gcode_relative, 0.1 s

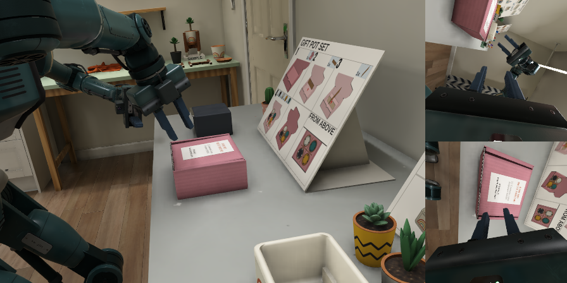R 442 -97 142, 31 16 -94, 85 40 35, 32. L 345 94 133, 22 -97 -2, 13 1 99, 40. Base. Camera 432 -792 363, 10 93 -35, 98 -14 -10

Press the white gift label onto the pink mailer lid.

T1 G91 G1 X-6.6 Y-18.7 Z11.5 A0.0 B0.0 C0.0 S67.2
